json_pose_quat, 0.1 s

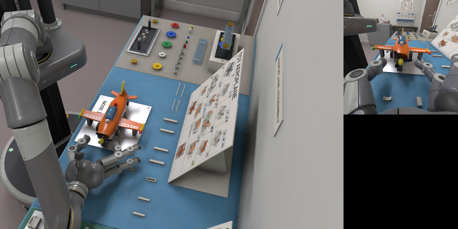R 480 -50 56, -50 85 -13, 86 51 0, 75, tips 0 -50 176, 30 124 157, 0 48 178, -30 125 157. Base. Camera 1006 -385 887, -40 53 -75, 75 66 7
{"arm": {"position": [0.480, -0.050, 0.056], "rotation": [0.571, -0.373, -0.654, -0.327], "gripper": 0.075, "thumb": [0.000, -0.050, 0.176], "index": [0.030, 0.124, 0.157], "middle": [0.000, 0.048, 0.178], "ring": [-0.030, 0.125, 0.157]}, "base": [0.000, 0.000, 0.000]}

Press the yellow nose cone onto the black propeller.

{"arm": {"position": [0.488, -0.065, 0.073], "thumb": [0.000, -0.049, 0.175]}, "base": [0.000, 0.000, 0.001]}
